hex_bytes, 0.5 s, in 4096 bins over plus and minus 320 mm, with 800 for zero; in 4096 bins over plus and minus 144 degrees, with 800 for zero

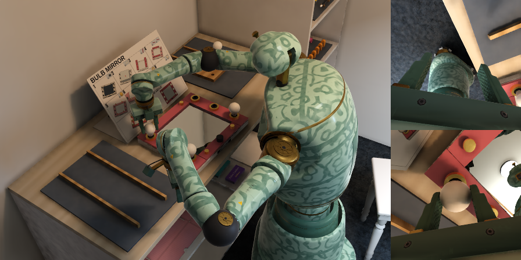R -237 1164 1275, 1 100 -2, 93 0 36, 43. L -115 1100 915, -1 100 1, -27 -1 96, 72. Base. Camera 2029, -4 68 73, 100 5 0

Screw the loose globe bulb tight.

8048028048067F9A82A61800800800800800800586800800800
